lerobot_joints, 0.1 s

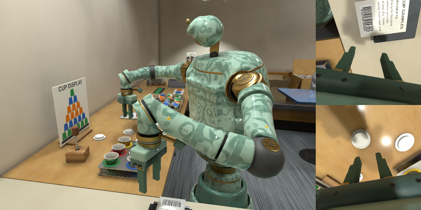R joints 85 68 -78 121 121 -111 54, 425 -311 116, 1 1 -100, -55 84 0, 33. L joints 63 58 -43 109 129 -139 45, 472 336 133, 1 0 -100, 75 66 0, 57. Torso joints 272. Base. Camera 609 872 518, -28 -92 -28, -96 29 -1
{"right_j1.pos": 85.4, "right_j2.pos": 68.3, "right_j3.pos": -77.5, "right_j4.pos": 120.7, "right_j5.pos": 120.5, "right_j6.pos": -110.8, "right_j7.pos": 54.3, "right_grip.pos": 30, "left_j1.pos": 62.9, "left_j2.pos": 57.6, "left_j3.pos": -43.0, "left_j4.pos": 108.6, "left_j5.pos": 128.7, "left_j6.pos": -139.1, "left_j7.pos": 45.0, "left_grip.pos": 52, "t1.pos": 271.7, "forward.pos": 0.0, "left.pos": 0.0, "turn_left.pos": 0.0}

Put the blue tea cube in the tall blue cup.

{"right_j1.pos": 83.6, "right_j2.pos": 77.7, "right_j3.pos": -76.5, "right_j4.pos": 120.6, "right_j5.pos": 119.7, "right_j6.pos": -108.1, "right_j7.pos": 52.3, "right_grip.pos": 30, "left_j1.pos": 62.9, "left_j2.pos": 57.6, "left_j3.pos": -43.1, "left_j4.pos": 108.7, "left_j5.pos": 128.7, "left_j6.pos": -139.2, "left_j7.pos": 45.1, "left_grip.pos": 52, "t1.pos": 271.7, "forward.pos": 0.0, "left.pos": 0.0, "turn_left.pos": 0.0}
